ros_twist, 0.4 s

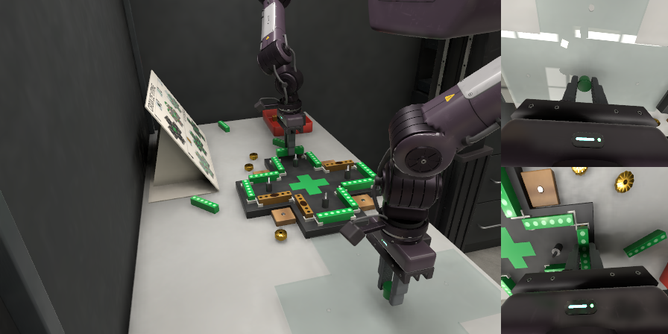R 276 -237 52, 0 0 -100, -20 -98 0, 17. L 385 311 38, 0 0 -100, -19 -98 -1, 25. Base. Camera 747 624 511, -32 -82 -46, -92 39 -6

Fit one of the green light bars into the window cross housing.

right_twist: {linear: {x: 0.000, y: 0.000, z: -0.016}, angular: {x: 0.00, y: 0.00, z: 0.02}}
right_gripper: {position: 0.009}
left_twist: {linear: {x: 0.000, y: 0.000, z: 0.000}, angular: {x: 0.00, y: 0.00, z: 0.00}}
left_gripper: {position: 0.000}
cmd_vel: {linear: {x: 0.000, y: 0.000}, angular: {z: 0.000}}
